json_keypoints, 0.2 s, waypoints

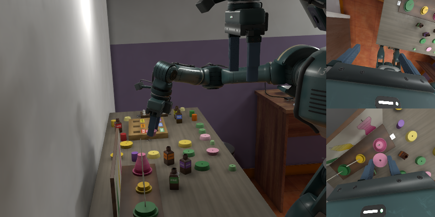R 568 -190 171, 23 -10 -97, -34 -94 1, 38. L 394 223 435, 0 0 -100, 0 -100 0, 110. Base. Camera 612 898 554, -7 -96 -27, -100 9 -4
{"right": {"points": [540.0, -178.7, 287.3, 578.1, -163.1, 170.9, 558.2, -217.4, 171.5]}, "left": {"points": [394.3, 222.6, 554.6, 394.4, 157.6, 434.6, 394.4, 287.6, 434.6]}, "base": [0.0, 0.0, 0.000]}

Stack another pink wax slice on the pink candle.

{"right": {"points": [568.8, -188.5, 285.8, 607.5, -174.5, 169.9, 588.8, -225.7, 170.3]}, "left": {"points": [394.3, 222.3, 554.6, 394.3, 157.3, 434.6, 394.3, 287.3, 434.6]}, "base": [-0.1, -0.1, 0.000]}
